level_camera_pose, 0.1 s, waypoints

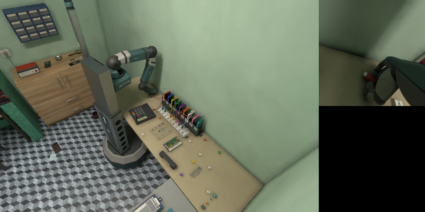R -57 1254 1352, -6 96 26, 98 0 22, 6, tips 18 30 106, 18 64 107, 6 39 78. Base. Camera 1249, 1 73 69, 100 -1 0
R486814588494596526598500522006t500500500i500500500m500500500 B500500500

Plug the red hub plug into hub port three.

R486814588494596526598500522000t501511496i502490495m501502493
